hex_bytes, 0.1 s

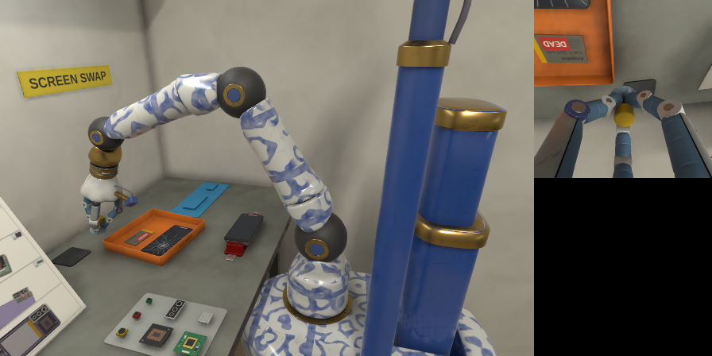R -433 411 714, -30 95 7, -76 -20 -61, 6, tips 0 -9 147, 10 6 146, -11 6 146. Base. Camera 505, -1 38 93, 100 1 0

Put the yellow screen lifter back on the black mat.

7B08C888082B847807FFF800800800800800800800800800800800800
